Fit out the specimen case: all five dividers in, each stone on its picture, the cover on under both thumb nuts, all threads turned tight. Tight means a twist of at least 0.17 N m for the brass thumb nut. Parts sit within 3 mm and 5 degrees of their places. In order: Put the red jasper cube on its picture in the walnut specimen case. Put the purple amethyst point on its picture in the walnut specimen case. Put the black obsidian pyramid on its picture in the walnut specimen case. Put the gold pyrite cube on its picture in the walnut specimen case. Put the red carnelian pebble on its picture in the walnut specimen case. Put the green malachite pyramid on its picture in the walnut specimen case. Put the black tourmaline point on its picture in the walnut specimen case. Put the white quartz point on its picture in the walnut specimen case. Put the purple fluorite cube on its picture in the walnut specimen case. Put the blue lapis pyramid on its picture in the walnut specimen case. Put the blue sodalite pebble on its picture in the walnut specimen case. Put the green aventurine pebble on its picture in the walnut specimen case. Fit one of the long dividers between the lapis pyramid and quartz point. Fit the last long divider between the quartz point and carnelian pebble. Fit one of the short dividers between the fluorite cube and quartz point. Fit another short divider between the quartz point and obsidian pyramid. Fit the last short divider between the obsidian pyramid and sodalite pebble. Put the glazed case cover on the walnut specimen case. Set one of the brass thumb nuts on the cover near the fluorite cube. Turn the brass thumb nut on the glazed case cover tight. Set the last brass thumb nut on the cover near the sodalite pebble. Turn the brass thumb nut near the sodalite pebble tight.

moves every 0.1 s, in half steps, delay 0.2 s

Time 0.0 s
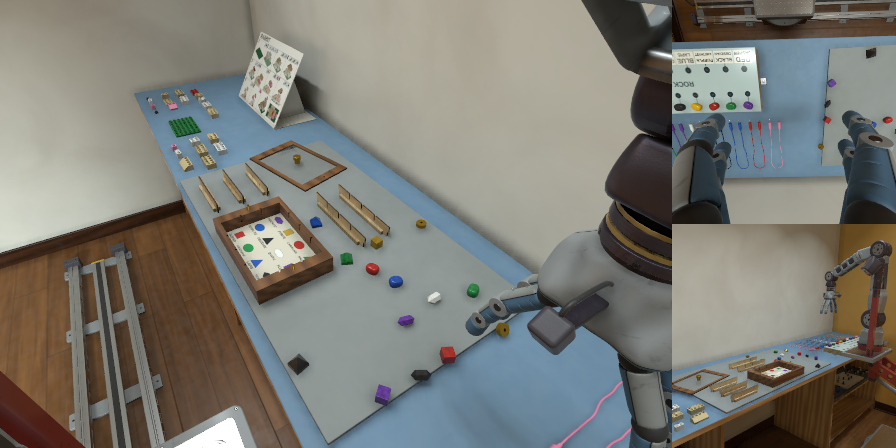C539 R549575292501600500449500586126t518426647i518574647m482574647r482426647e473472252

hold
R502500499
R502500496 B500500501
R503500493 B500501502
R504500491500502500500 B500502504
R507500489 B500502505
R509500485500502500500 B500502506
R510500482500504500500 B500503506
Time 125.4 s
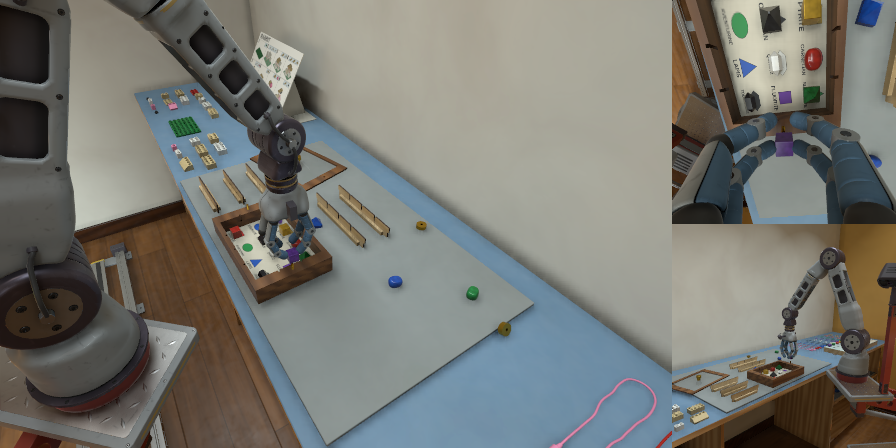C539 R472634402500600499586500551013t518485647i518515646m482517647r482483647e430495362

R489546516
R495536508502498499500
R499518503m500488495
Rm500487495r500513495
R500500500
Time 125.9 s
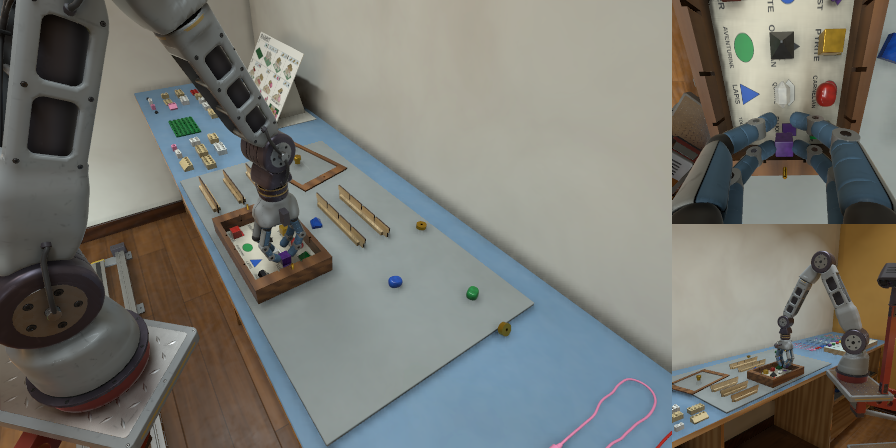C539 R469643405500600500584500554013t518485647i518515646m482516647r482483647e435499370

hold
Rr500514495
Rm500486495
hold
Rr500515494
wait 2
R500510500m500485495r500515494
R500518500
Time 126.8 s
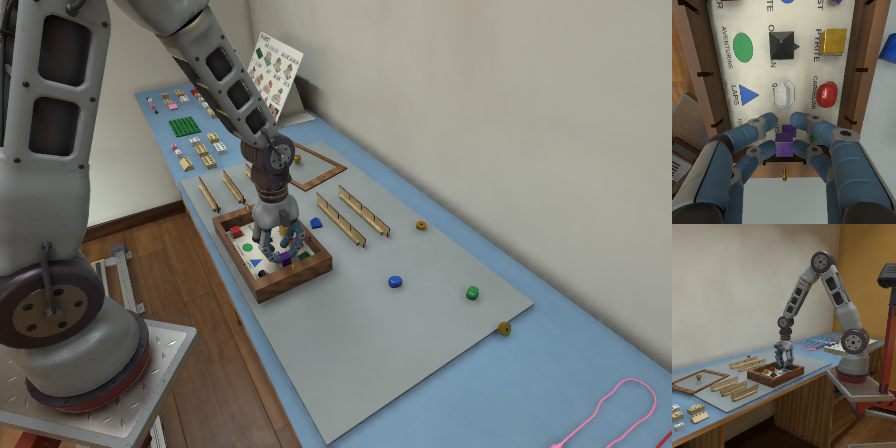C539 R469643405500600500584500554013t518485647i518515646m482516647r482484647e435499370

R500522500r500516494
R500520500m500484494
R500514500
R500508500
Rr500517494
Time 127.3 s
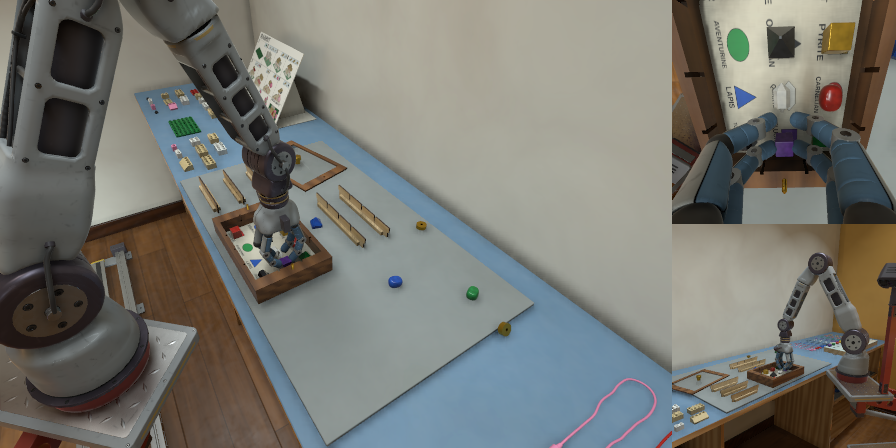C539 R469648405500600500584500554013t518485647i518515646m482517647r482484647e438502373

Rm500483494
hold
hold
Rt500496500i500504500m500486494r500514494
Rt500494500i500506500m500489494r500510494
Ri500506500m500490494
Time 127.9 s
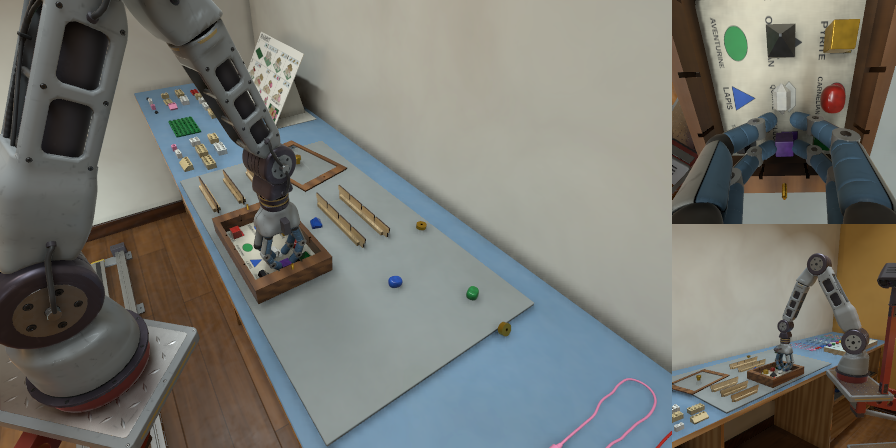C539 R469648405500600500584500554014t518485647i518515646m482516647r482484647e438502373

Rt500497500m500491495r500509495
Rm500492496r500508496
Rm500493496
Rm500494497r500507497
Rr500506498
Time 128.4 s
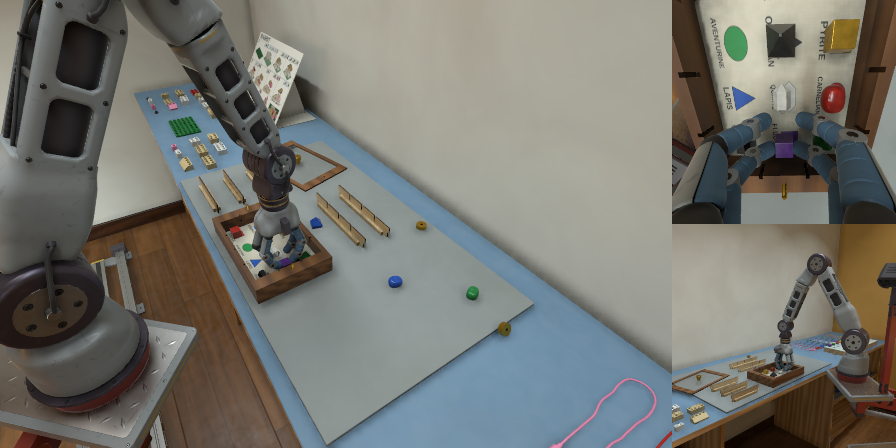C539 R469648405500600500584500554026t518479647i518521647m482517645r482483645e438502373

Rm500495498r500505498
Rm500495499r500504499
Rm500496499r500503499
Rm500497500
Rm500497500r500502500
Rm500498500
Rm500498500r500501500
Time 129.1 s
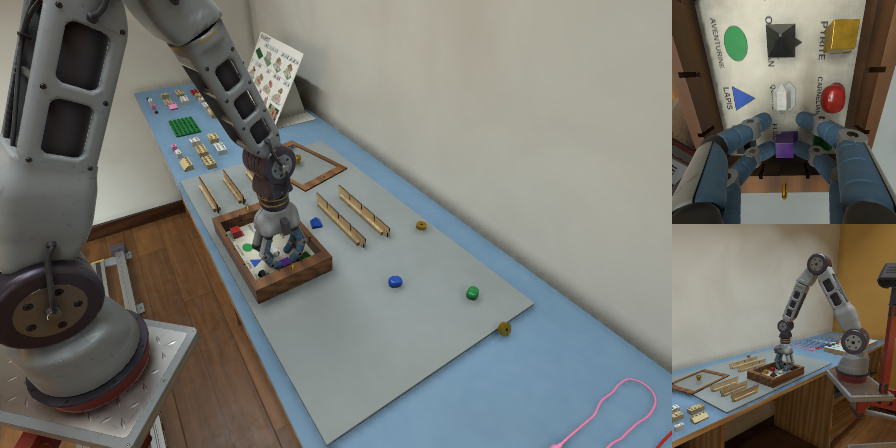C539 R469648405500600500584500554026t518479647i518521647m482518645r482483645e438502373

Rm500499500r500501500
Rr500500501
Rm500499500
Rm500501500r500499500
hold
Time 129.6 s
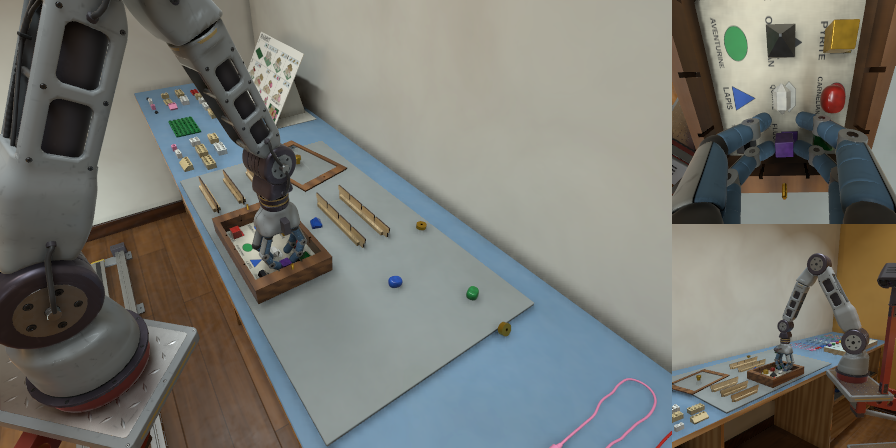C539 R469648405500600500584500554026t518479647i518521647m482518646r482481647e438502373

Rr500499500
Rm500502500r500498500
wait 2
R500492500
R500484500
R500472500
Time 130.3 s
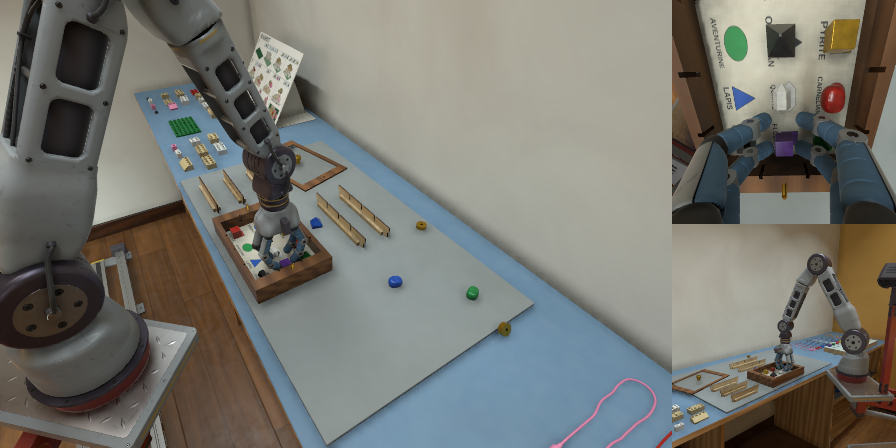C539 R469648405500600500584500554026t518479647i518521647m482520646r482479646e438502373

R500466500
R500468500
R500478500
hold
hold
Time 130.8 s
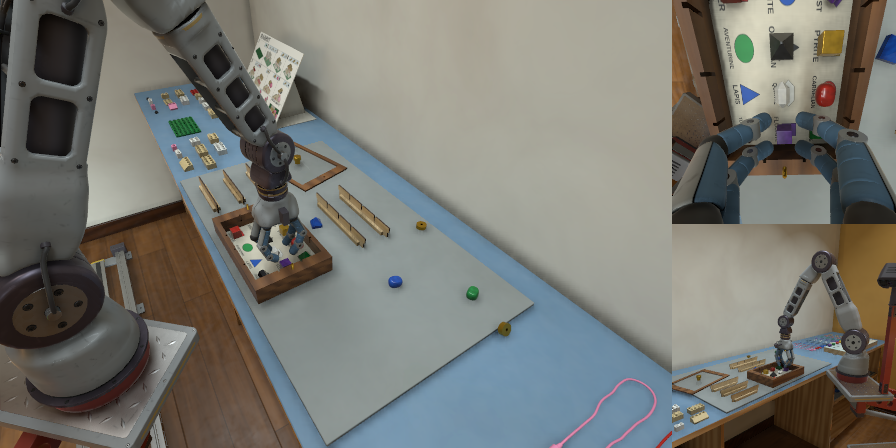C539 R469640405500600500584500554026t518479647i518521647m482521646r482479646e433498368

R500500500
hold
R501498502t500502500i500498500r500501500
R505494511500496500500t500505500i500495500m500496500r500504500
R512490523500486500500
R520486539501468494500t500505500i500495500r500504500
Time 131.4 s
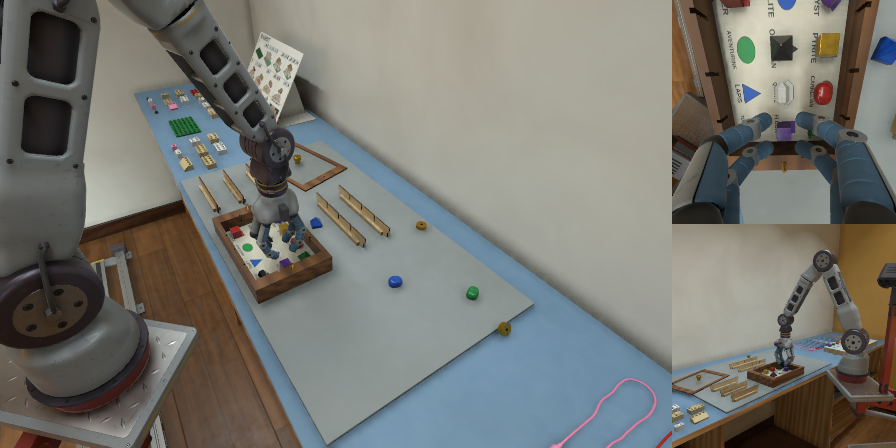C539 R470639406500600500583500555022t518481647i518520647m482520646r482480646e433498368

R526484557502450492500t500505500i500495500m500496500r500504500
R529488565501436490500t500505500i500495500m500496500r500504500
R531494565500430488500t500505500i500495500r500504500
R530498566499426487500t500505500i500495500m500496500r500504500
R531502568496426486500t500505500i500495500m500496500r500504500
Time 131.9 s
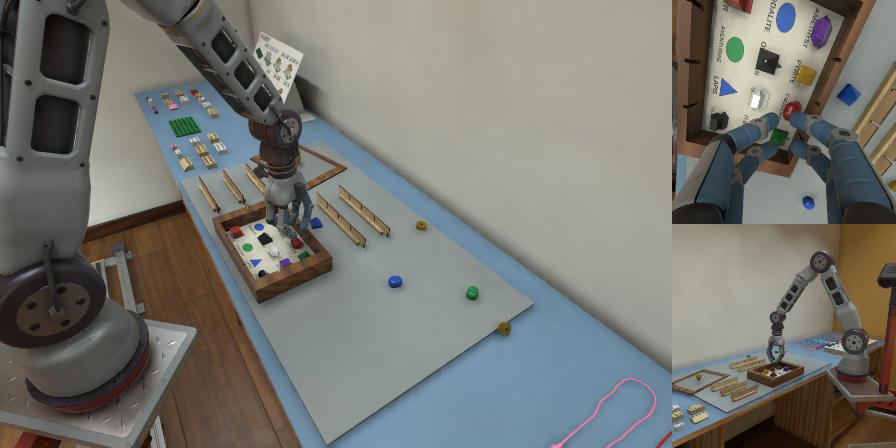C539 R477636420507600502549495587007t518489647i518512647m482514646r482486646e434500373

R531506568495426484500t500505500i500495500r500504500
R531510565495430484500i500495500m500496500r500505500
R527522558494440487500m500496500r500505500
R524532549495454492500m500496500r500505500
R516534533497474495500m500496500r500504500
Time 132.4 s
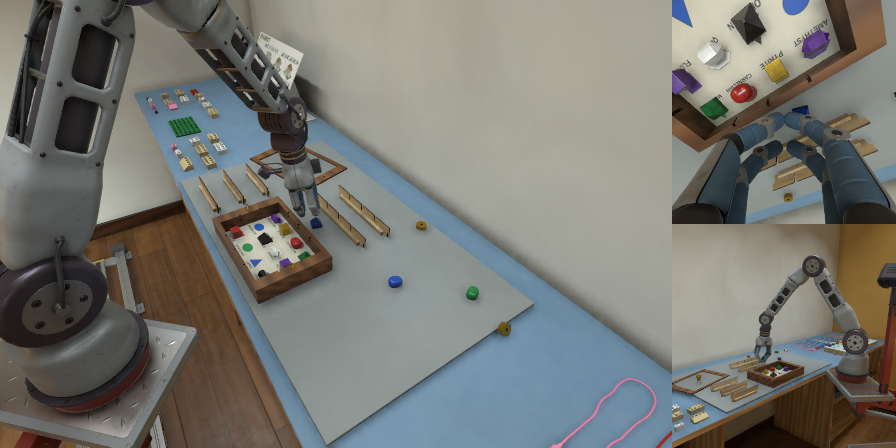C539 R486639440518598505481498598000t518494647i518507648m482508646r482493647e437506384

R508528516t500503499i500496498m500499500r500502499
R503516505502498499500t500506498i500492497m500495498r500505498
R500506500
Ri500492497r500505498
hold
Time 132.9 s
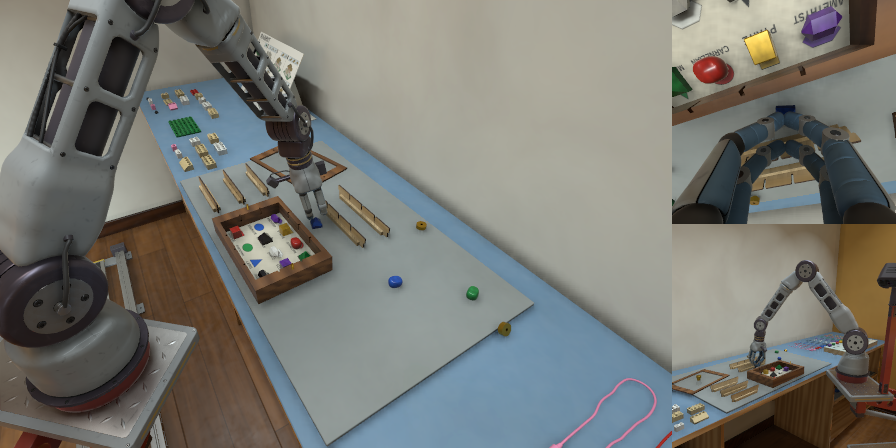C539 R487644443520598506473499596000t518495647i518507647m482507646r482494647e440511389

hold
Rt500504498i500493497
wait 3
R498510501
R498520504t500504498
R498526504
R498522501t500503498i500494497
R500516500
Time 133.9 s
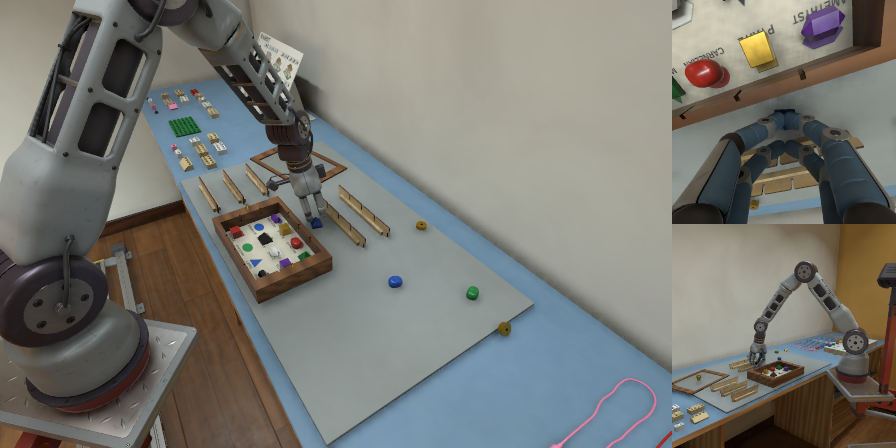C539 R487648444520598507473499596000t518494647i518507647m482507646r482494647e441513391

R501510502
R507504503
R511502503
R514500503
R514500503t500504498
